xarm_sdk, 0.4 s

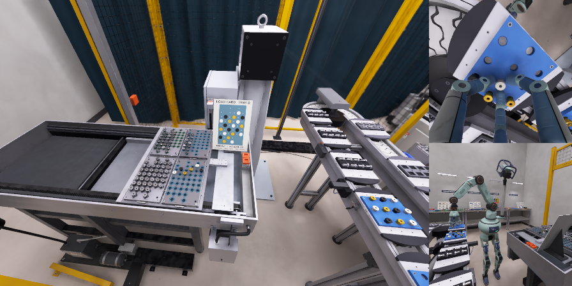R 99 -462 41, 0 0 -100, 100 8 0, 25, tips 0 -20 147, 18 11 147, -18 10 146. Base. Camera 54 211 626, 75 1 -66, 2 -100 0
arm.set_servo_cartesian([98.8, -461.9, 41.3, -179.8, 0.1, 94.7])
arm.set_gripper_position(151)
arm.move_thumb(0.0, -20.1, 146.6)
arm.move_index(17.8, 10.6, 146.5)
arm.move_middle(-18.2, 10.5, 146.4)
base.move(0.0, 0.0, 0.0)

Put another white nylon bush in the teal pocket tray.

arm.set_servo_cartesian([98.7, -461.9, 41.3, -179.8, 0.1, 94.7])
arm.set_gripper_position(75)
arm.move_thumb(0.0, -13.1, 144.5)
arm.move_index(10.0, 6.0, 144.0)
arm.move_middle(-9.9, 5.7, 143.9)
base.move(0.1, 0.0, 0.0)
